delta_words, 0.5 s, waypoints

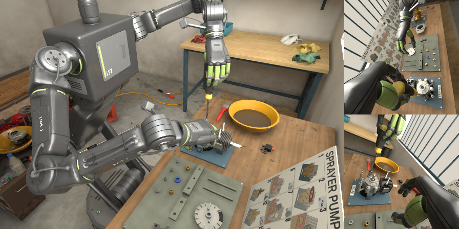R 72 469 484, 15 94 30, 84 -28 47, 45, tips 15 16 124, 24 77 125, 6 77 125, -10 41 66, -22 39 59. L 124 369 694, -3 100 4, -9 -4 100, 23, tips 15 -26 124, 22 -62 126, 5 -66 126, -13 -56 122, -28 -59 109. Base. Camera 1476, -1 60 80, 100 2 0

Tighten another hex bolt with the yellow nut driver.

R right 0 tipaway 0t500499500i500501500m500500500r500500500l501500500 L down 3 near 1 cw 5 close 15t501473491i499516494m500513494r500500500l500500500 B500500500
